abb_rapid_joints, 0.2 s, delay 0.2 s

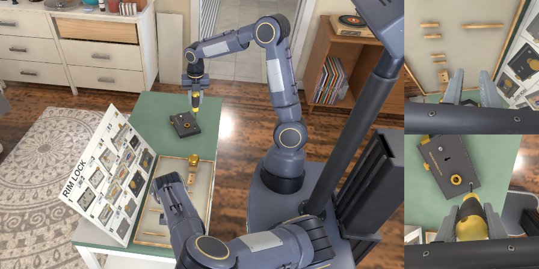R joints 10 20 -20 92 -12 61 -125, 422 -434 183, -1 1 -100, -98 -21 1, 33. L joints 22 49 50 111 -57 34 -33, 452 2 116, 16 -49 -86, 98 -2 19, 22. Torso joints 566. Base. Camera 290 564 948, 7 -72 -69, -99 -12 3
T_ROB_R: MoveAbsJ [10.0,19.6,-19.8,91.6,-12.4,61.4,-125.0], vmax, fine, tool0;
T_ROB_R: g_MoveTo 33.3;
T_ROB_L: MoveAbsJ [22.0,48.9,50.3,111.0,-57.5,33.8,-33.4], vmax, fine, tool0;
T_ROB_L: g_MoveTo 21.9;
Set_torso [565.8];
Set_base [0.0,0.0,0.0];

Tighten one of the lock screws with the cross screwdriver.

T_ROB_R: MoveAbsJ [1.6,20.9,-31.4,92.2,-6.8,60.1,-75.0], vmax, fine, tool0;
T_ROB_R: g_MoveTo 0.0;
T_ROB_L: MoveAbsJ [22.0,49.0,50.3,110.9,-57.4,34.0,-33.5], vmax, fine, tool0;
Set_base [0.0,-0.1,0.0];
